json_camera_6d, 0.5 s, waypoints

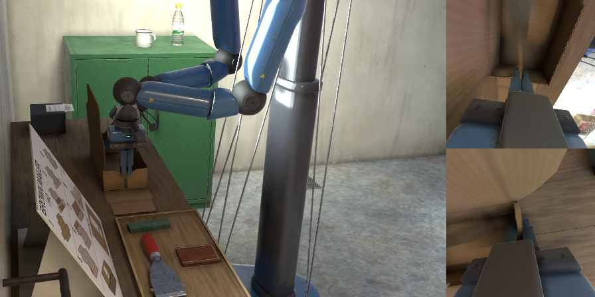R -371 -19 1817, -64 76 11, -32 -40 86, 15. L -265 56 1574, -9 91 41, 94 -6 33, 6. Base. Camera 708, 6 -93 -37
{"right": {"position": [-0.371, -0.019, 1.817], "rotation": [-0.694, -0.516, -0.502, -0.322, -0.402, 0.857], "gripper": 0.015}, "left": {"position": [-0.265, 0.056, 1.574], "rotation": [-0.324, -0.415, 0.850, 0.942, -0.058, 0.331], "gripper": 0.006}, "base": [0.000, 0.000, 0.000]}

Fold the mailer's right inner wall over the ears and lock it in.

{"right": {"position": [-0.375, -0.015, 1.828], "rotation": [-0.700, -0.507, -0.503, -0.308, -0.421, 0.853], "gripper": 0.010}, "left": {"position": [-0.264, 0.063, 1.576], "rotation": [-0.322, -0.412, 0.852, 0.944, -0.068, 0.324], "gripper": 0.009}, "base": [0.000, 0.001, 0.001]}
